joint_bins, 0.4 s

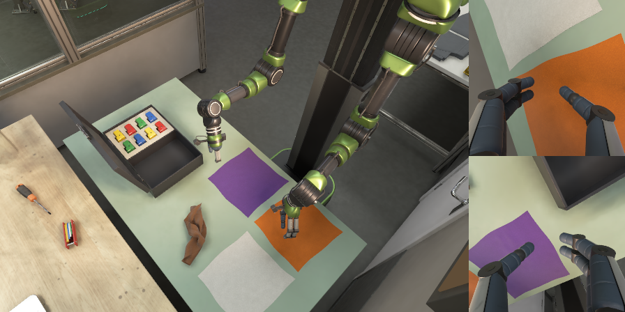R joints -2 8 91 35 -81 117, 547 -146 961, 0 -2 -100, -42 -91 2, 39, tips 0 -29 145, 12 28 147, -12 27 147. L joints 7 5 89 15 -94 49, 552 286 920, 39 31 -87, -42 -77 -47, 39, tips 0 29 146, 12 -28 146, -12 -28 146. Torso joints 791. Base. Camera 1015 444 2084, -39 -39 -83, -74 67 3

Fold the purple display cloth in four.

119 148 91 136 118 87 79 128 128 128 128 128 128 128 128 128 110 148 96 158 146 185 81 128 128 128 128 128 128 128 128 128 128 128 128 128
